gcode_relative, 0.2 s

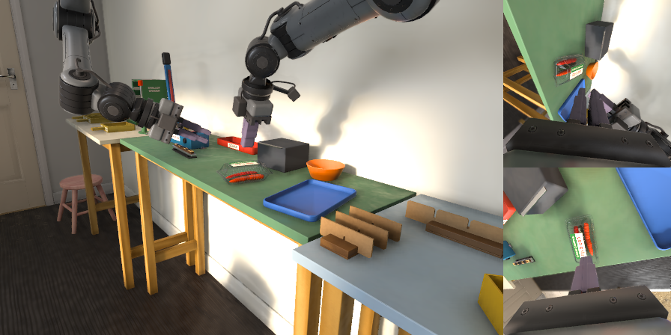R 312 75 118, 9 36 -93, -22 -90 -37, 0. L 232 148 130, 86 -32 -40, 39 -10 91, 10. Base. Camera -158 -547 276, 59 76 -28, 79 -61 1

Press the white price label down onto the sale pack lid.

G4 P0
